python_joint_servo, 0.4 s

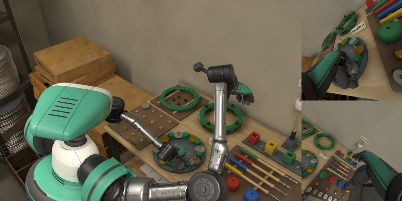R joints 132 59 -75 89 -94 98 -150, 535 -307 418, 0 0 -100, 100 0 0, 96, tips 15 -12 123, 21 106 124, 4 106 125, -13 107 122, -28 104 102. L joints 92 -3 -96 91 45 -104 110, 465 -116 24, 1 7 -100, -94 -34 -4, 23, tips 16 -20 106, 17 -73 108, 6 -44 69, -10 -41 61, -21 -40 55. Torso joints 173. Base. Camera -223 -769 1107, 52 61 -60, 73 -68 -6
right.servo_j([2.299, 1.026, -1.305, 1.556, -1.643, 1.717, -2.627])
right.gripper.move(0.096)
right.move_thumb(0.015, -0.012, 0.123)
right.move_index(0.021, 0.106, 0.124)
right.move_middle(0.004, 0.106, 0.125)
right.move_ring(-0.013, 0.107, 0.122)
right.move_little(-0.028, 0.104, 0.102)
left.servo_j([1.614, -0.051, -1.673, 1.584, 0.789, -1.808, 1.927])
left.gripper.move(0.023)
left.move_thumb(0.016, -0.020, 0.106)
left.move_index(0.017, -0.073, 0.108)
left.move_middle(0.006, -0.044, 0.069)
left.move_ring(-0.010, -0.041, 0.061)
left.move_little(-0.021, -0.040, 0.055)
torso.move(0.173)
base.move(0.000, 0.000, 0.000)

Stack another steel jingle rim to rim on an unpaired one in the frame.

left.gripper.move(0.025)
left.move_thumb(0.016, -0.019, 0.106)
left.move_index(0.017, -0.074, 0.108)
left.move_middle(0.006, -0.044, 0.068)
left.move_little(-0.021, -0.040, 0.054)
